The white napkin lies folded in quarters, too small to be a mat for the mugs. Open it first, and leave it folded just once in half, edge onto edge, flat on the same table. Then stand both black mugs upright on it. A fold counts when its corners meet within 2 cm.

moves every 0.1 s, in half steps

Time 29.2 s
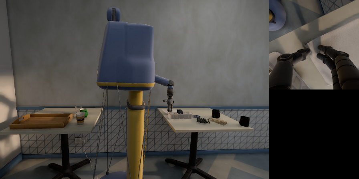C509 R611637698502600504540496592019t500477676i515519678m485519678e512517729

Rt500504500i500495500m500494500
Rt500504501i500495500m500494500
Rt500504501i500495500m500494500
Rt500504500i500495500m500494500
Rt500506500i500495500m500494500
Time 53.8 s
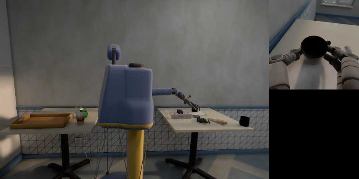C509 R698627729577562513517500401067t500454676i515545678m485542678e521582729

hold
R498496498t500518497i500485498m500487498
Rt500499500i500499500m500499500
Rt500499500i500501500m500501500
Rt500498500i500503500m500503500
Rt500498500i500504500m500504500
Rt500493500i500508500m500510500
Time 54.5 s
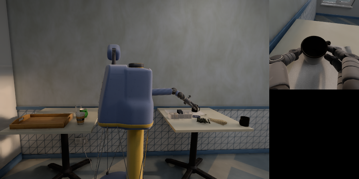C509 R698627729577562513517500401075t500450676i515549678m485546678e521582729

Rt500491500i500508500m500511500
Rt500494500m500508500
hold
Ri500501500
R490488495t500495500i500505500m500506500
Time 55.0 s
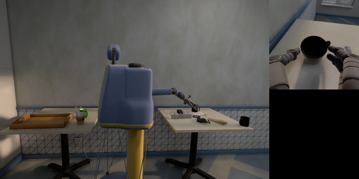C509 R698627729577562513517500401090t500443676i515555678m485555678e521582729

R473474492e481478521
R453456487e464464537
R439440482i500502500e455470537
R449448482500500500500
R473472490
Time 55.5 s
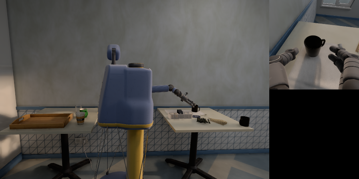C509 R686617725578562514517500401099t500438676i515560678m485560678e512575737

hold
hold
R500496498
R502482476t500510500i500492499m500491500
R510464437500500496500t500513500i500489499m500487500
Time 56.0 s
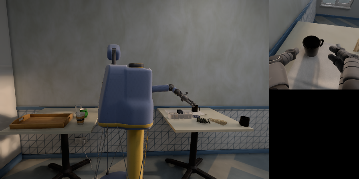C509 R687615722578562514517500401091t500443676i515556678m485556678e512575737

R517454405502502494500i500488500m500488500
R521458394502502494500t500507500i500488500m500488500e535512478
R526468392502502494500t500511500i500488500m500488500e538520471
R533482393502502494500t500511500i500488500m500488500e544522465
R541490395501504492500t500511500i500489500m500489500e547522461
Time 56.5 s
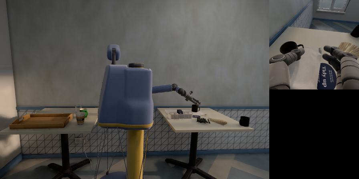C509 R694607695581557513515500401056t500459676i515539678m485538678e522578730

R547494396t500505500i500495500m500495500e551522456
R549496398502502494500t500505500i500495500m500496500e555520452
R553494400501502492500i500498500m500498500e556518448
R555496404501502492500t500512497i500491498m500490498e556516446
R558494406501502492500t500503500i500498500m500497500e558510444
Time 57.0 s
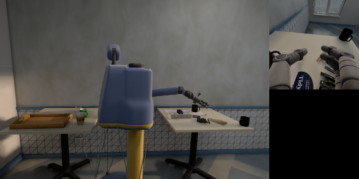C509 R708607668585552511513500401038t500470675i515530677m485529677e537582716

R559496406500502494500t500499501i500501501m500501501e558508440
R559498406500502494500m500504501e556508438
R559498406501502492500e556506436
R558506406501502492500t500499500e555504434
R558512408502502494500m500501500e553504430
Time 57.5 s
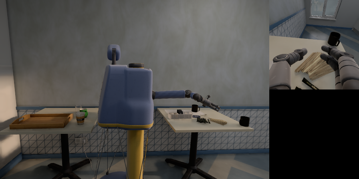C509 R724608643588547510511500401044t500466677i515533678m485532678e552584699

R560518408502502494500e553504424
R560526410502502494500e548518414
R560530414501502492500e544528407
R560536416501502492500e543520405
R562538417502502494500e545504403
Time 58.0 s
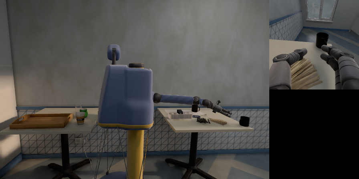C509 R741616619590543509509500400044t500466677i515533678m485532678e565587675

R564540419502502494500
R565542421
R548534440
R522516470
hold
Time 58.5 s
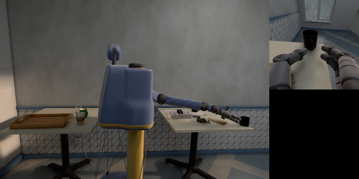C509 R753625604591541508509501400044t500466677i515533678m485532678e574585652

hold
R498496500
R512506499502496494500
R532520504503486482500
R542524505503484480500e519508394
